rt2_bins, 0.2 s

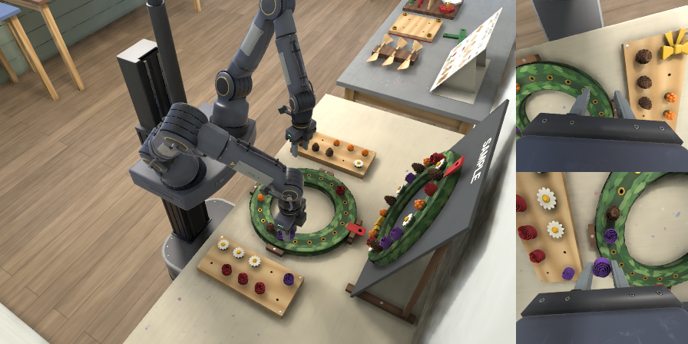R 510 -177 116, 0 0 -100, 0 100 0, 33. L 362 173 104, 0 0 -100, 30 95 0, 45. Base. Camera 825 -769 1105, -39 56 -73, 85 53 -5

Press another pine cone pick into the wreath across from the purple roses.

0 129 141 124 128 128 128 206 134 165 128 129 127 150 151 128 128 128
